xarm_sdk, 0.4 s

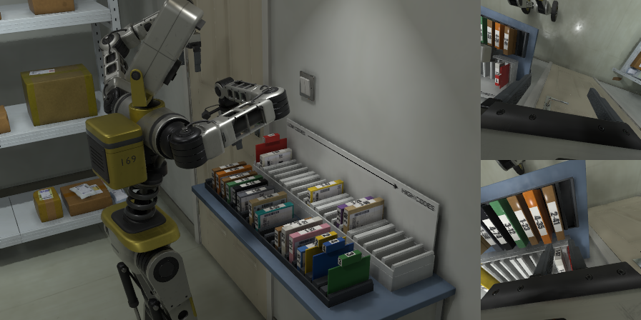R 395 87 171, 15 -2 -99, 12 99 0, 28. L 380 360 396, 0 0 -100, 0 100 0, 110. Base. Camera -590 -1447 941, 50 76 -41, 83 -56 -3
right.set_servo_cartesian([395.2, 87.2, 171.0, 179.8, 8.5, 173.0])
right.set_gripper_position(219)
left.set_servo_cartesian([379.8, 360.1, 396.0, -179.9, 0.0, -179.9])
left.set_gripper_position(850)
base.move(0.0, 0.0, 0.0)

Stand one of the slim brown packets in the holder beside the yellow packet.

right.set_servo_cartesian([362.0, 88.9, 125.3, 179.9, 8.1, 173.0])
left.set_servo_cartesian([379.9, 360.2, 395.8, -179.9, 0.0, -179.9])
base.move(-0.1, 0.0, 0.0)
